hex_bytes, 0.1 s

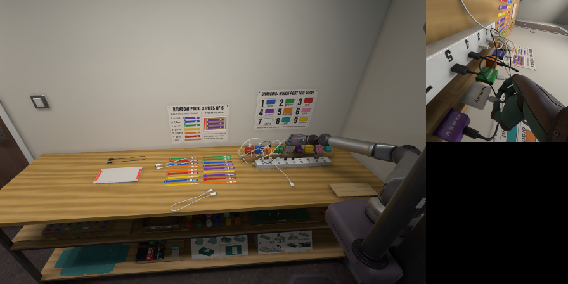R 525 701 1147, -6 50 87, -100 -1 -6, 1, tips 17 36 106, 18 58 108, 7 45 62, -10 43 56, -22 42 51. Base. Camera 823, 0 52 85, 100 0 0

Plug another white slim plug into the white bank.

82B800817800800800FFF800800800800800800800800800800800800800800800800800800
